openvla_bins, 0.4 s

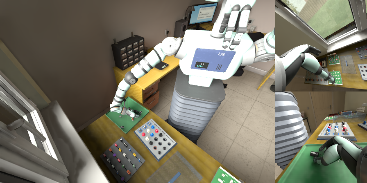R 9 180 1040, 69 7 72, 57 56 -60, 15, tips 13 21 104, 13 60 105, 5 37 62. L 223 -142 321, 5 71 70, 30 -68 67, 81, tips 13 10 103, 18 -89 104, 3 -90 105. Base. Camera 875, -5 -71 -70

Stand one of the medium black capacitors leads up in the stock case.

131 129 131 128 128 128 25 128 131 128 128 125 128 128 128 128 128 128 128 128 128 128 255 128 128 128 128 128 128 128 128 128 128 128 128
